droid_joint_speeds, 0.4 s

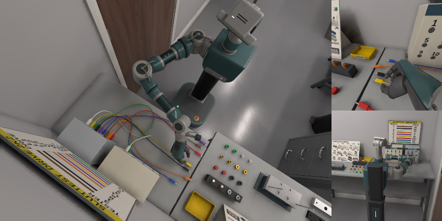R joints 90 25 -96 100 -131 49 -72, 591 130 50, 2 60 -80, 100 -5 -1, 9, tips 15 30 124, 15 64 125, 7 43 74, -10 40 66, -22 39 59. Torso joints 598. Base. Camera 704 -1 1003, -28 -11 -95, -55 84 6

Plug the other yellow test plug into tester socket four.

[0.03, -0.02, -0.08, -0.03, 0.01, -0.10, -0.01, 0.91, 0.000, 0.000, 0.000, 0.000, 0.000, 0.000, 0.000, 0.000, 0.000, 0.000, 0.000, 0.000, 0.000, 0.000, 0.000, 0.003, 0.000, 0.000, 0.000]
